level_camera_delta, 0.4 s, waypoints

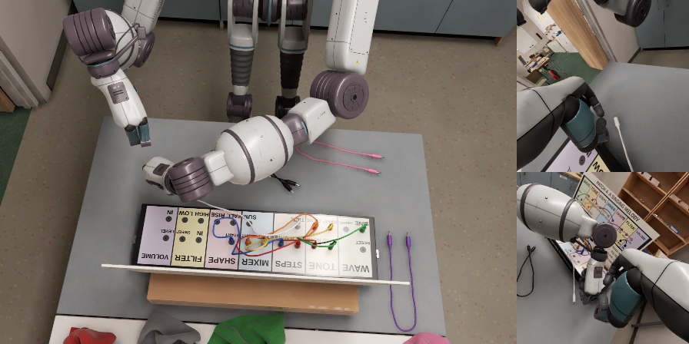R -257 921 541, -1 100 1, 38 1 -92, 12, tips 24 35 133, 26 81 135, 9 54 93. L -214 1119 486, 0 100 1, 86 0 -51, 0, tips 24 -45 133, 27 -71 135, 8 -54 93. Base. Camera 1194, 2 90 43, 100 -3 0

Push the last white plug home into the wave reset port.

R500500501499499500501t500500500m500500500 L486505500500505500500t501500500i500500500m500500500 B500501500
